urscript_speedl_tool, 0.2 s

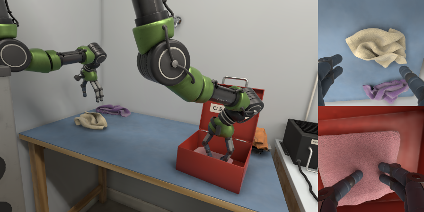R 240 350 650, 0 100 0, 85 0 -52, 27, tips 0 -23 146, 12 21 147, -12 21 147. L -335 231 984, 6 99 12, -83 -2 56, 100, tips 0 59 145, 12 -58 147, -12 -58 147. Base. Camera 397, 2 25 97, 100 -7 0

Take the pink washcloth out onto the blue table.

speedl(in_tool([0.001, 0.027, 0.010, 0.00, 0.00, 0.00]), a=5) # right
rq_move(202) # right
set_thumb([0.000, 0.000, 0.000]) # right
set_index([0.000, 0.000, 0.000]) # right
set_middle([0.000, 0.000, 0.000]) # right
speedl(in_tool([0.000, 0.000, 0.000, 0.00, 0.00, 0.00]), a=5) # left
rq_move(53) # left
set_thumb([0.000, 0.000, 0.000]) # left
set_index([0.000, 0.000, 0.000]) # left
set_middle([0.000, 0.000, 0.000]) # left
set_base([0.000, 0.000, 0.00])
